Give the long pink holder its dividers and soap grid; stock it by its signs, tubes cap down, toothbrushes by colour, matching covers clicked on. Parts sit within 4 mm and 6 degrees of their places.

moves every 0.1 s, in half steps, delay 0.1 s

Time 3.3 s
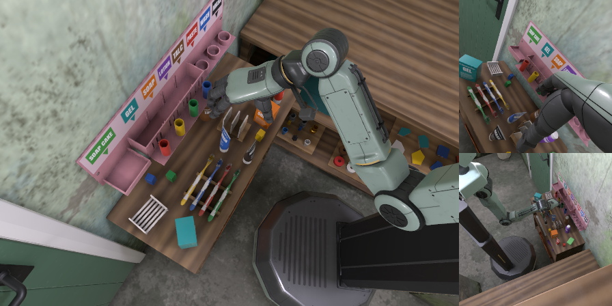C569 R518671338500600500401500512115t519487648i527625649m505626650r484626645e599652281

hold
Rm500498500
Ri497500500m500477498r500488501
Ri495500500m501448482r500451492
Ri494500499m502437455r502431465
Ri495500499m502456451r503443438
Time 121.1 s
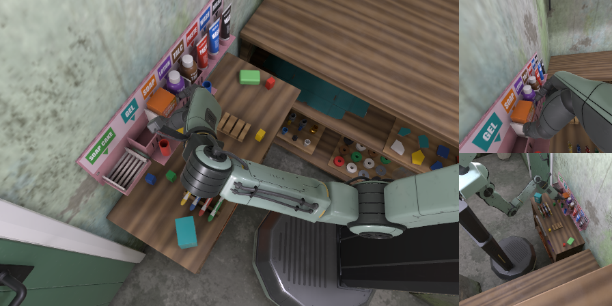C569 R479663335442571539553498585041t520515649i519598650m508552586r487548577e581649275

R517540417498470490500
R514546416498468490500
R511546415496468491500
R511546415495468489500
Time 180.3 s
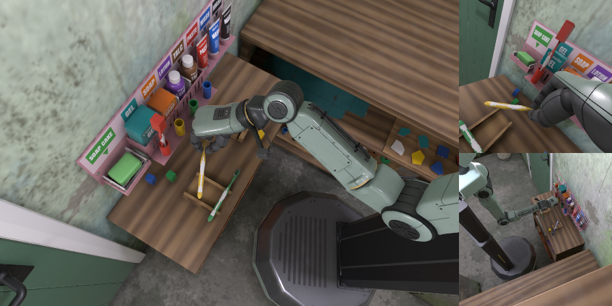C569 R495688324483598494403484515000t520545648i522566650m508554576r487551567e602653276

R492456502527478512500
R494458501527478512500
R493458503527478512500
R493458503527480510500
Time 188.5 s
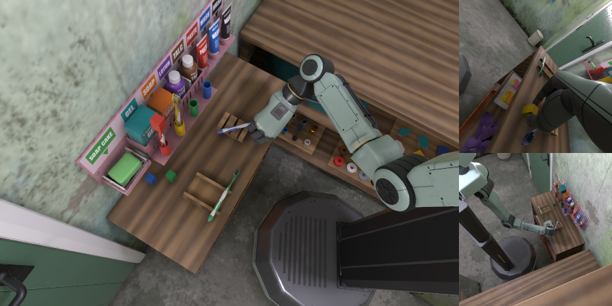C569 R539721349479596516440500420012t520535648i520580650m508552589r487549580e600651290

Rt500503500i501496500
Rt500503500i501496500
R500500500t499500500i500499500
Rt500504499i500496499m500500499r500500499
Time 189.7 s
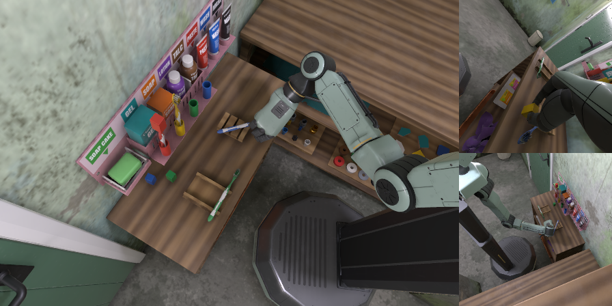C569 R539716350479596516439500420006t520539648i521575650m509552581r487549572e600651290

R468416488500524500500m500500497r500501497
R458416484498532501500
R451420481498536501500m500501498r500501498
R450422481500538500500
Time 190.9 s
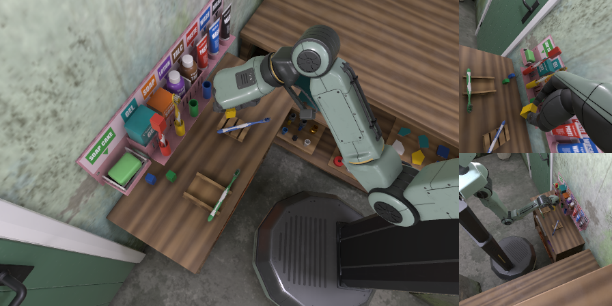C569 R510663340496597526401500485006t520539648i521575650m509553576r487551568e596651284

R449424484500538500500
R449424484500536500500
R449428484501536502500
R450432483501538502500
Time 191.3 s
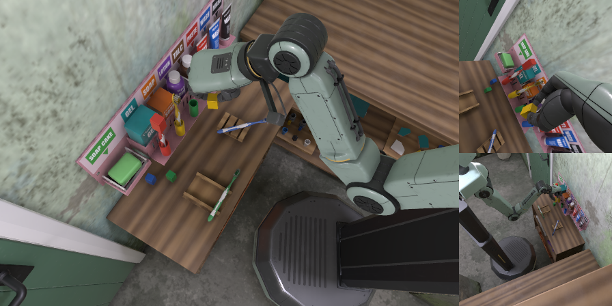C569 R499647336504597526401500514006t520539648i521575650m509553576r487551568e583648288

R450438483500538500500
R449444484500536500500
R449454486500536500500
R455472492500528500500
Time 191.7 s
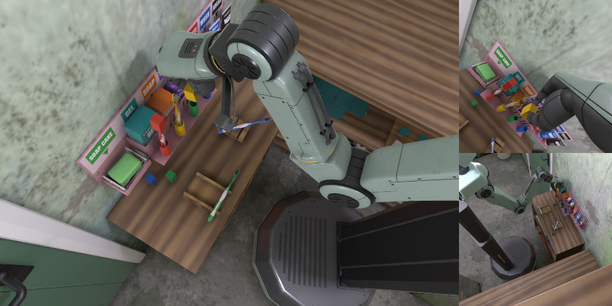C569 R488633333511597523409500542006t520539648i521575650m509553576r487551568e566642290

R461492501500516500500
R474502505500508500500
R487504506
R497504503
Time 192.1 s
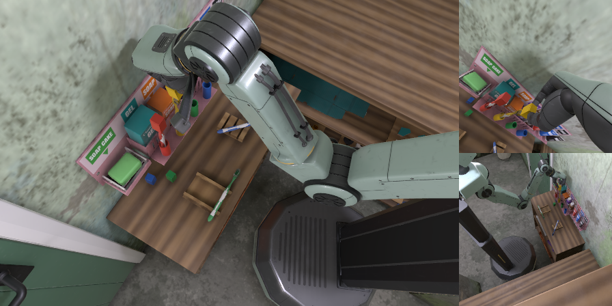C569 R480632333514597522415500553006t520539648i521575650m509554576r487551568e556637289

hold
hold
hold
R503498503494502507500
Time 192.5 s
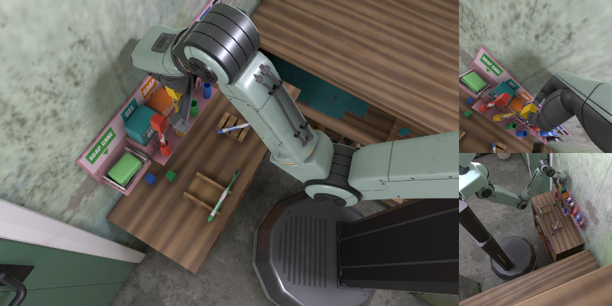C569 R480632333514597522415500552006t520539648i521575650m509553576r487551568e557637289

R504496505491504515500
R507494506491506518500
R508496503491506518500
R505502502493504510500
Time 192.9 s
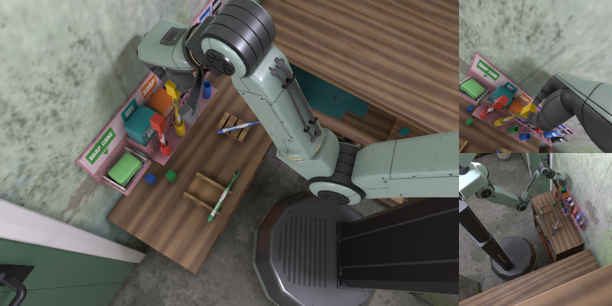C569 R481631334504599515417494556006t520539648i521575650m509554576r487551568e560639290

R500508500497500503500
R498510501
R500510500
R500510500
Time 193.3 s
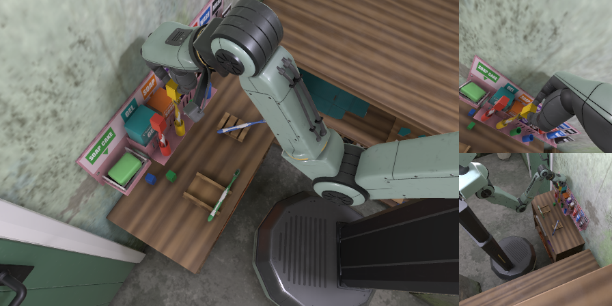C569 R481633334501599513418493556006t520539648i521575650m509554576r487551568e562640291

R500510500
R500512500
R500516500
hold
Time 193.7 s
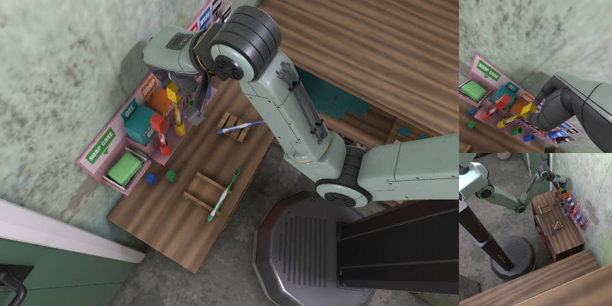C569 R481635334501599513418493556006t520539648i521575650m509554576r487551568e564641290

hold
hold
R502512499
R502524499500498500500
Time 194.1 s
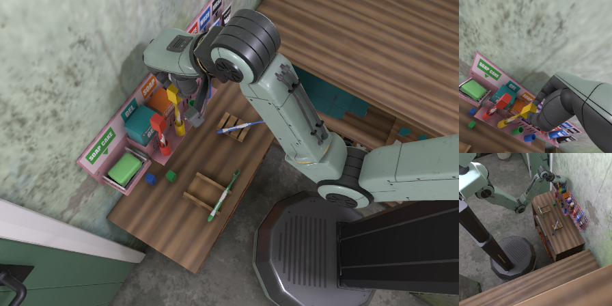C569 R481636334501599513418493556006t520539648i521575650m509553576r487551568e565642290

R500526500
R500520500500498500500t502513496i503484494m500501499r500501499
R500516500
R500512500
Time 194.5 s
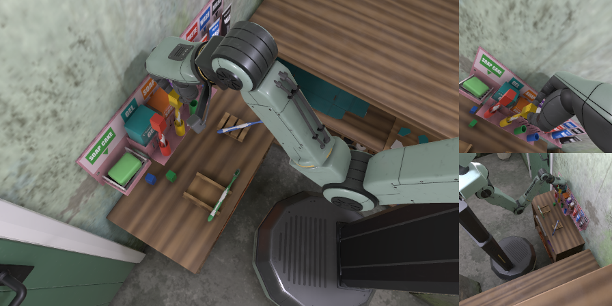C569 R481642334501599513417493555007t520538648i521574650m509554576r487552567e568643289

R500508500
R500504500
R500492500
R498482501
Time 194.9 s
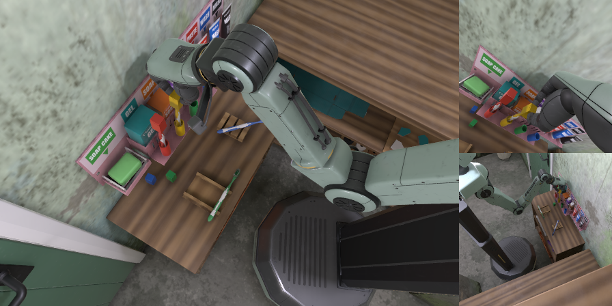C569 R482642334501599513417493555007t520538648i521574649m509554575r487552567e569643288

R498482501t502515496i502486496
hold
hold
hold
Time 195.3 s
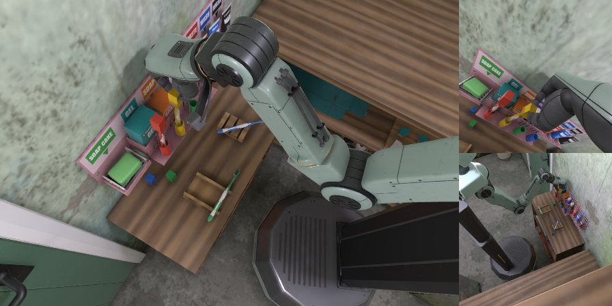C569 R481640334501599513417493555007t520539648i521575650m509554575r487552567e567643289

hold
R500510500
R500516500501498502500
R500514500
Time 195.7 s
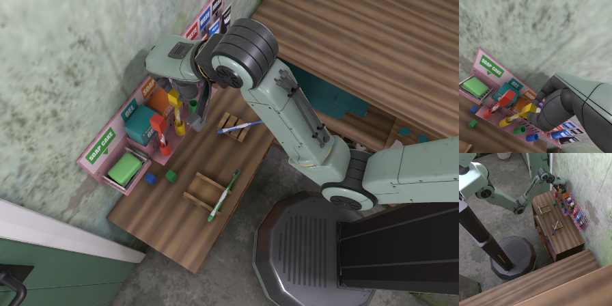C569 R481641334501599513417493555007t520539648i521575650m509554575r487552567e567643289

Rt501510497i501488496
Rt500503499i500496499
Rt500499500i501500500
Ri500501500
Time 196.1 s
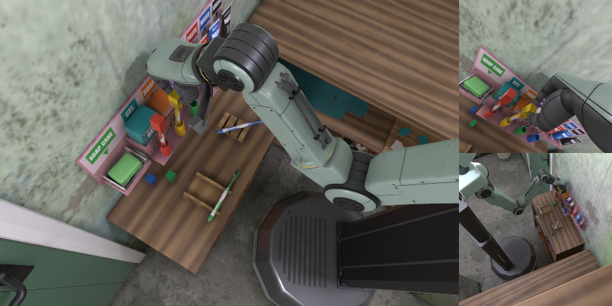C569 R481642334500599514416493554008t520538648i521576650m509554575r487552567e569644288

Ri500501500
Rt500499500i500501500
Rt500497500i500503500
Rt501495500i500504500
Rt500496500i499503500m500499503r500499502
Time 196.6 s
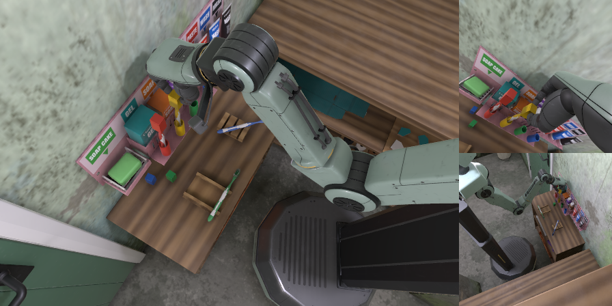C569 R481642334500599514416492554011t520536648i521578650m509554575r487552567e569644288

Rm500498508r500497507
R502496499t499498501m500498509r500497509
R501476497m500498506r500498508
R504460500498500501500m499499504r500500505
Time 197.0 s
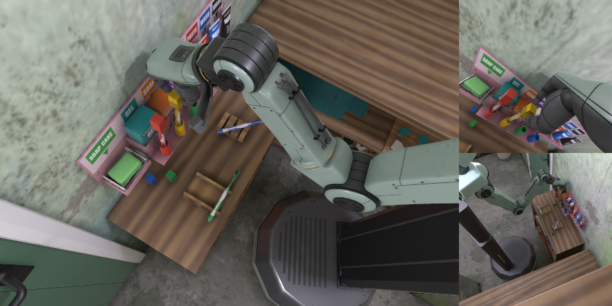C569 R481642334500599514416492554016t520532648i520581650m509552583r487549574e569644288

R530482513494510507500m499500503r500500503
R558520526490520516500t500503500i500498500m499501504r500500502
R572552533487524519500t500506500i500495500
R572570533489524518500t500506500m500501502
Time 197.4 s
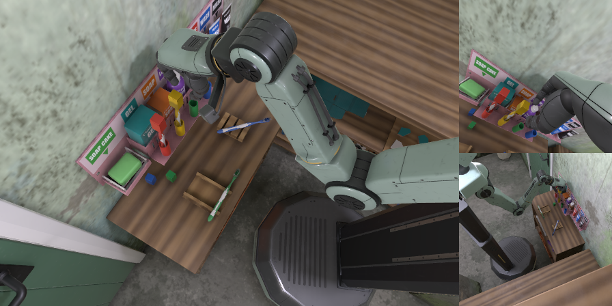C569 R487639336495599510421490561016t519531649i520581650m508551588r487548579e573645289

R567582531490524516500t500506500i500495500
R562586529490522516500t500502500
R561586527490522516500t500505499i501495499m500500499r500500499
R561584527490522516500t500502500i500498500m500500501r500500501
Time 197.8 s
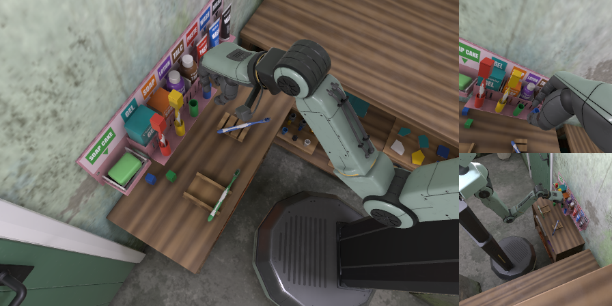C569 R502656343482598503435486575006t520538649i521575650m508552589r487548580e595651281

R561584527491522515500t500503499i500498499m500500501r500500501
R562586529491522515500t501507498i501493498m500500498r500500498
R559588528491520515500t500501500i500499500m500500499r500500499
R559588528492520515500t500503499i500497499m500500499r500500499
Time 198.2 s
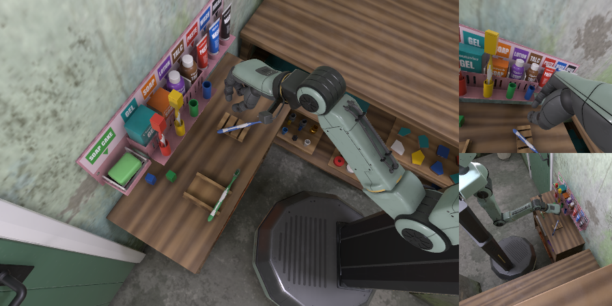C569 R515675349471596499450486585000t520543648i522570649m508552589r487548579e610653270

R561588527492522515500t499496501i499503501m500500501r500500501
R561586527492522517500m500500501r500500501
R561586527491522515500
R558584526491520515500
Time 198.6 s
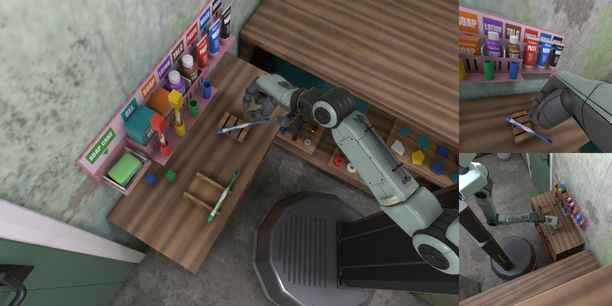C569 R528694355458591497466487593000t520542648i521571650m508552589r487548579e616652260

R548570522492518512500
R536554516494514507500
R520532510497508503500
R511516504499504503500
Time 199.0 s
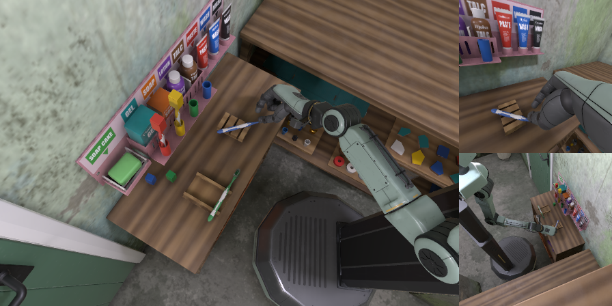C569 R538710360449586497479491597002t519541649i521571650m508552589r487548579e615651257

R505506502
hold
hold
hold
R493522499502500499500
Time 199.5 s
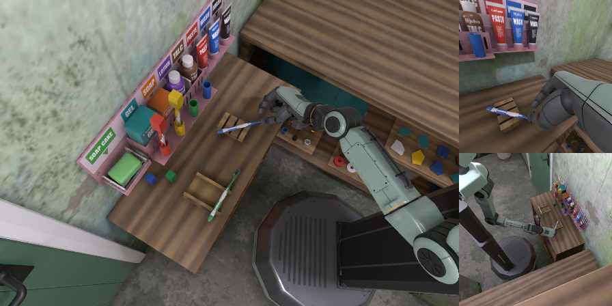C569 R540712360448586498481491598002t519541649i521571650m508552589r487548579e615651257

R488544499
R488546499502500499500
R491536500
R493524499
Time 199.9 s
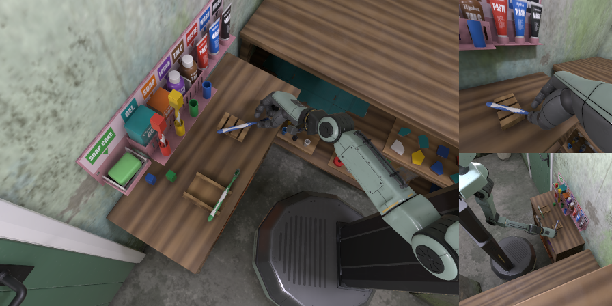C569 R538719360449586499481490598002t519541649i521571650m508552589r487548579e614652259

R497512499t500502500
R500504500t500505500i500497500
R500504500
Rt500505500i500496500
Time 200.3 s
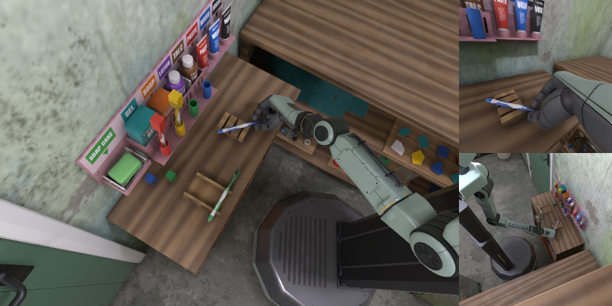C569 R537723360449586499481490598000t519543649i521571650m508552589r487548579e614652260

Rt500504500i500496500
Rt500501500i500499500
Rt501504498i501495498m500500499r500500499
Rt501508497i501492497m500500496r500500496
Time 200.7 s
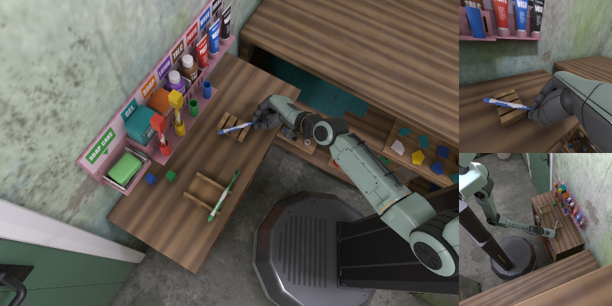C569 R537723360449586499481490598000t519546649i521569651m508552589r487548579e614652260

Rt501509497i501491497
Rt501510497m500500496r500500496
Rm500500496r500500497
Rm500500496r500500497
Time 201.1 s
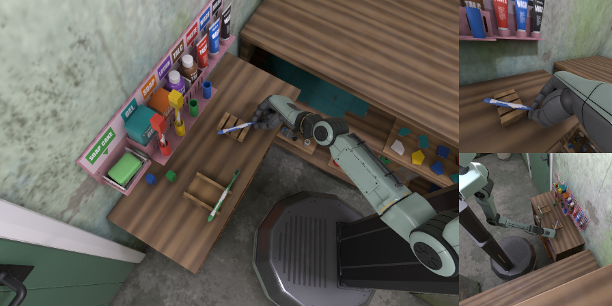C569 R537723360449586499481490598000t520547648i522567650m508552585r487548575e614652260

R500496500m500500496r500501497
R500472500
R499444498503500501500t501509497m500500496r500501497
R495430498509494500500
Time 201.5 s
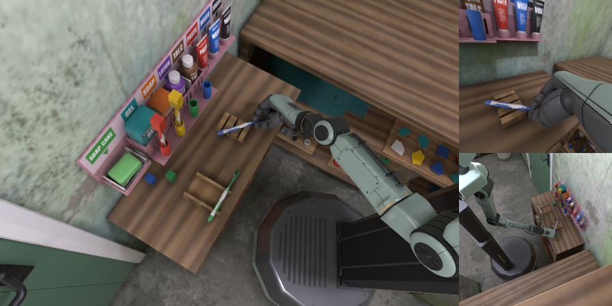C569 R537721360449586499481490598000t519547648i522568650m508553580r487549571e614652259

R488430499516486497500m500501497r500501497
R481444498522480494500
R479456498524476495500
R479460498527476496500r499501499
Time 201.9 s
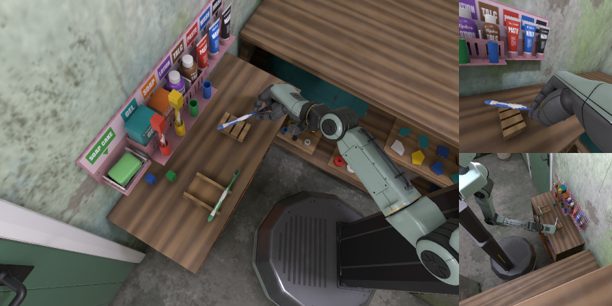C569 R535706360451587504472480594000t519547648i522568650m508554577r487550568e616651256

R479460498529476495500
R480462496527476496500
R480462496527476496500
R481462498526474495500
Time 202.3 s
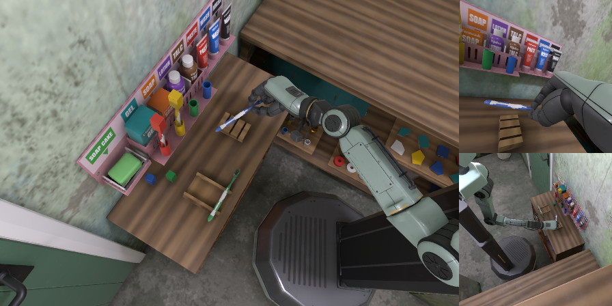C569 R530697360453587514455462581000t519547648i522568650m508554576r486551567e617651256

R481462498526474495500
R481464498527476496500
R479462498529476495500
R479462497529476495500
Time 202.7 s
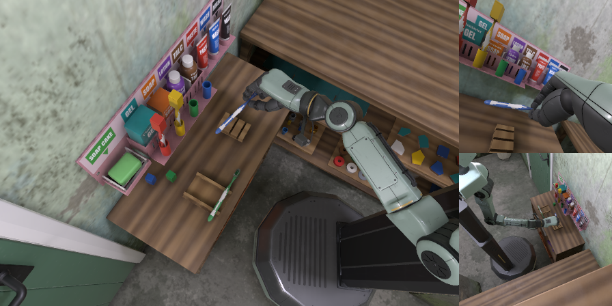C569 R526689360453585523439450561000t519547648i522568650m508554576r486551567e616651256

R480462496526474495500
R481462498526474495500
R482464499527476496500
R484464499527476496500
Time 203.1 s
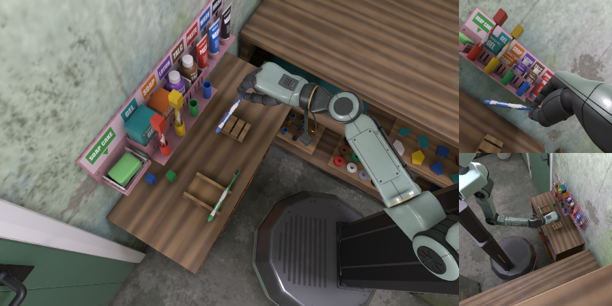C569 R522680359451581532427442536000t519547648i522568650m508554576r486551567e615652259

R483462497526476495500
R481462498528476494500
R481464498528474494500
R481464498526474495500
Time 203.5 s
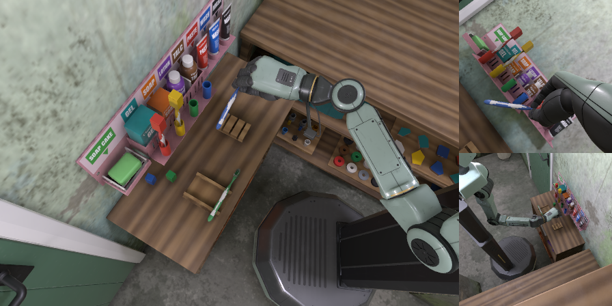C569 R518672359448576540420440510000t519547648i522568650m508554576r486551567e613652262

R482464499526476495500
R482464499527476496500
R481464498527476496500
R482462499526476495500
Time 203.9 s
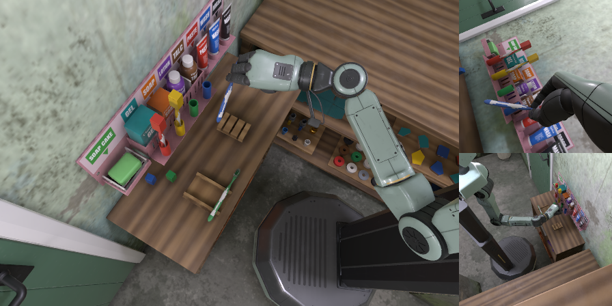C569 R513662359442568546419446478000t519547648i522568650m508554576r486551567e609653269

R482464499526474495500
R482464499526474495500
R482464499526476495500
R482462499526476495500
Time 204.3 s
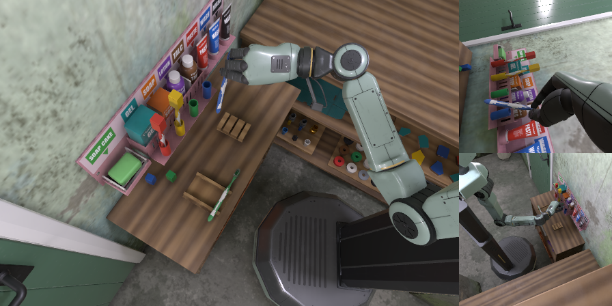C569 R509655359437561548423455456000t519547648i522568650m508554576r486551567e606653275

R482462499528476494500
R482464499528476494500
R483464501526476495500
R483462501526476495500
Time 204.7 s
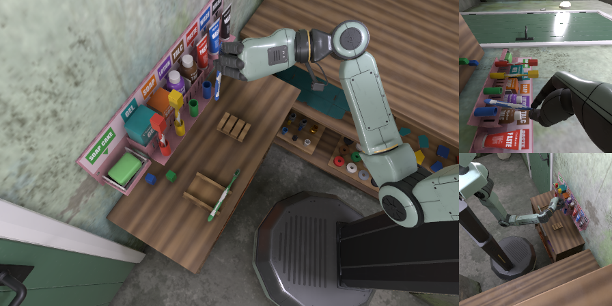C569 R505646359431554548431470434000t519547648i522568650m508554576r486551567e601652284

R483464501526476495500
R480478505520480495500
R476494509512488497500
R480504509506494499500
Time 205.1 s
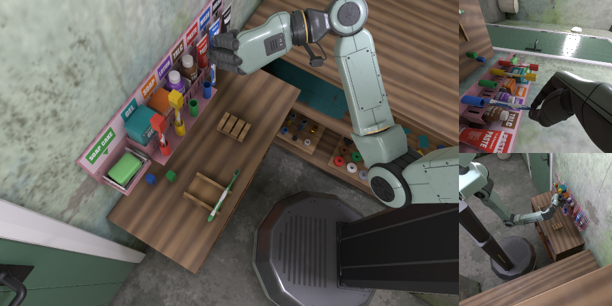C569 R500639360424548545444488418000t519547648i522568650m508554576r486551567e595649294

R489506505
R496502502
hold
hold
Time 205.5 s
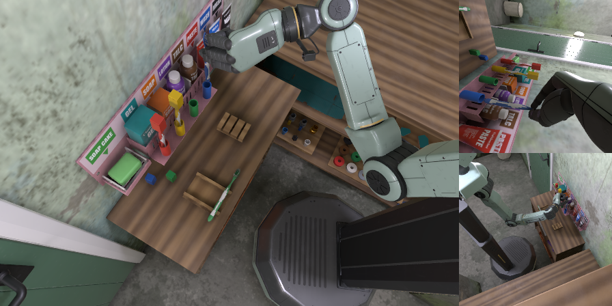C569 R497640361424547544445489417000t519547648i522568650m508554576r486551567e594649295

R498504505494494501500
R498508510490488502500
R499508507
R499512503498496501500
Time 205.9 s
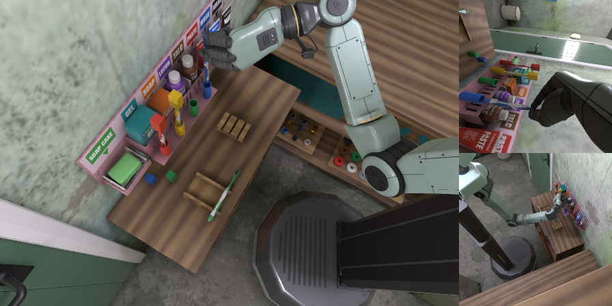C569 R497641361421548539449486415000t519547648i522568650m508554576r486551567e593648298

R499520498
R499532498
R500548500
R500556500
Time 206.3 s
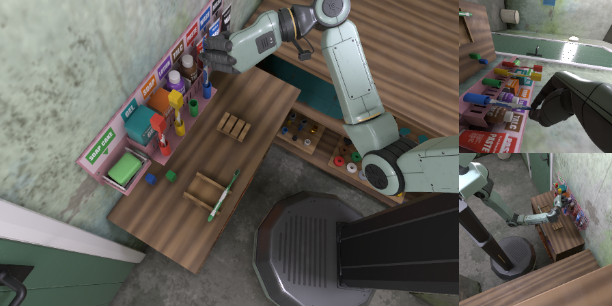C569 R497647361420548537451485414000t519547648i522568650m508554576r486551567e594649297

R502546499
R502530499
R500514500
hold
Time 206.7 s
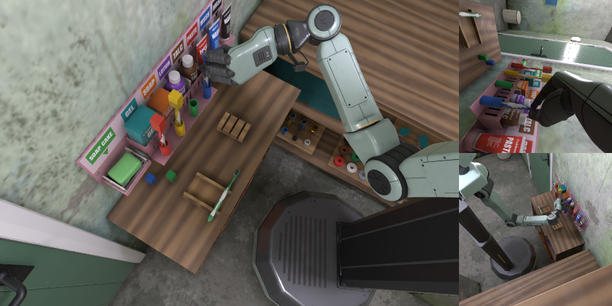C569 R497655362420548537451485414000t519547648i522568650m508554576r486551567e595649295

hold
Rt501504499i501495499
Rt501500500i500499500
Rt500499500i500501500
hold
Rt500499500i500501500
Ri500501500
